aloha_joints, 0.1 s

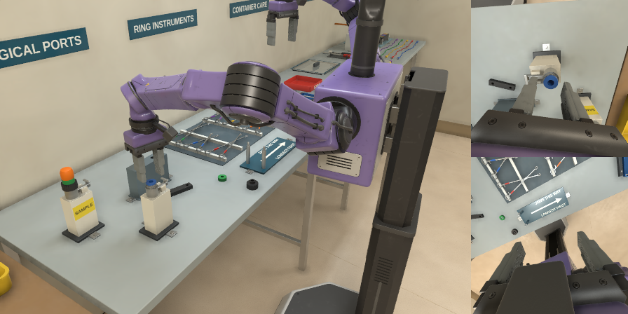R joints 155 48 69 104 84 139 -157, 358 -198 423, 0 0 -100, -34 -94 0, 94. L joints 162 56 12 104 -33 -89 25, 466 402 182, 0 0 -100, 33 94 0, 43. Torso joints 719. Base. Camera -120 1047 671, 41 -78 -47, -89 -46 0
[2.829, 0.969, 0.203, 1.813, -0.582, -1.554, 0.445, 0.45, 2.711, 0.844, 1.206, 1.821, 1.473, 2.434, -2.746, 1.00, 0.719, 0.000, 0.000, 0.000]

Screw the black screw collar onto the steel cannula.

[2.747, 1.102, 0.372, 1.820, -0.648, -1.699, 0.591, 0.63, 2.710, 0.845, 1.206, 1.823, 1.472, 2.434, -2.746, 1.00, 0.719, 0.000, 0.000, 0.001]
